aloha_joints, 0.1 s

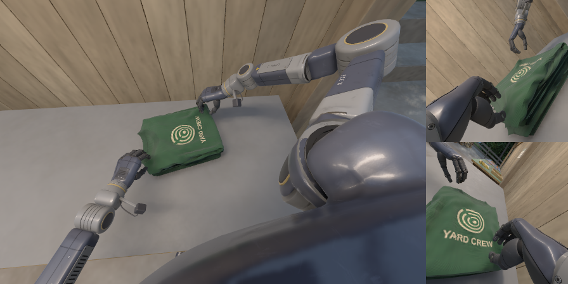R joints 56 96 -126 79 -10 31 91, 542 -240 153, 12 17 -98, 56 80 21, 24, tips 15 27 124, 21 66 125, 4 66 125, -12 67 122, -28 68 109. L joints 92 41 -127 108 29 -9 1, 446 78 113, 47 -34 -81, -62 53 -58, 30, tips 15 -24 125, 21 -69 126, 4 -69 126, -13 -69 122, -28 -72 109. Torso joints 641. Base. Head -28 58. Camera 93 -33 687, 46 -25 -85, -47 -88 0
[1.598, 0.715, -2.221, 1.890, 0.502, -0.165, 0.017, 0.31, 0.015, -0.024, 0.125, 0.021, -0.069, 0.126, 0.004, -0.069, 0.126, -0.013, -0.069, 0.122, -0.028, -0.072, 0.109, 0.975, 1.671, -2.198, 1.377, -0.177, 0.545, 1.584, 0.25, 0.015, 0.027, 0.124, 0.021, 0.066, 0.125, 0.004, 0.066, 0.125, -0.012, 0.067, 0.122, -0.028, 0.068, 0.109, 0.641, 0.000, 0.000, 0.000, -0.489, 1.014]

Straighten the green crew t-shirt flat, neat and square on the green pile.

[1.666, 0.563, -2.206, 1.960, 0.335, -0.457, 0.043, 0.31, 0.015, -0.024, 0.125, 0.021, -0.069, 0.126, 0.004, -0.069, 0.126, -0.013, -0.070, 0.122, -0.028, -0.072, 0.109, 1.083, 1.663, -2.189, 1.582, -0.175, 0.376, 1.565, 0.25, 0.015, 0.027, 0.124, 0.021, 0.067, 0.125, 0.004, 0.067, 0.125, -0.013, 0.067, 0.122, -0.028, 0.068, 0.109, 0.642, 0.000, 0.000, 0.000, -0.488, 1.014]
